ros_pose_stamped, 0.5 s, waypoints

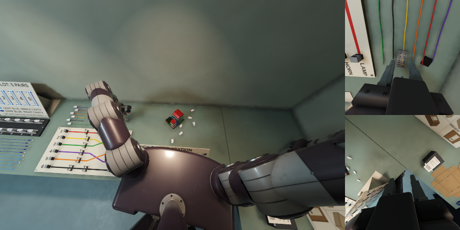R 194 -418 403, -1 -1 -100, -49 -87 1, 42. L 402 502 56, 0 0 -100, 100 3 0, 41. Base. Head 12 60. Camera 7 15 928, 49 10 -87, 21 -98 0
right_pose: {position: {x: 0.1944, y: -0.4179, z: 0.4030}, orientation: {x: 0.967, y: -0.256, z: -0.001, w: 0.005}}
right_gripper: {position: 0.0424}
left_pose: {position: {x: 0.4020, y: 0.5017, z: 0.0559}, orientation: {x: 0.696, y: 0.718, z: -0.001, w: 0.001}}
left_gripper: {position: 0.0413}
base: {forward: 0.0000, left: 0.0000, turn_left: 0.000}
head: {pan: 0.208, tilt: 1.047}

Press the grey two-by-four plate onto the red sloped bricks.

right_pose: {position: {x: 0.1942, y: -0.4182, z: 0.4029}, orientation: {x: 0.967, y: -0.256, z: -0.001, w: 0.004}}
left_pose: {position: {x: 0.4010, y: 0.4996, z: 0.0379}, orientation: {x: 0.693, y: 0.721, z: -0.002, w: 0.001}}
